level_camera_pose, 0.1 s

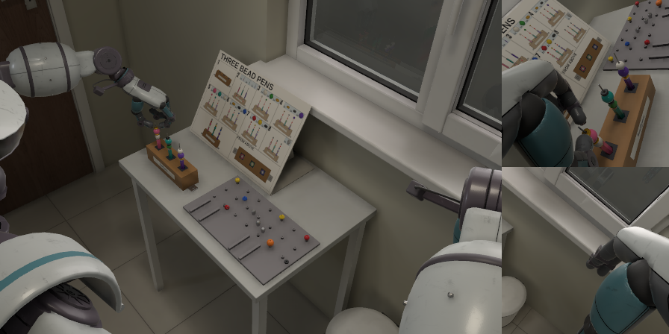R 345 648 507, -1 100 -1, 64 1 77, 119, tips 21 -14 152, 30 130 154, 6 130 155. L -291 971 1262, 6 100 -1, -99 6 9, 6, tips 24 -39 134, 27 -77 135, 9 -54 92. Base. Camera 1823, 0 67 74, 100 0 0
R586662377499600499564501577119t500500500i500500500m500500500 L427743566506600499401506509006t500500500i500500500m500500500 B500500500

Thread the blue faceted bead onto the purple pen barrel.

L428737565506600500400506507009t500502500i499498500
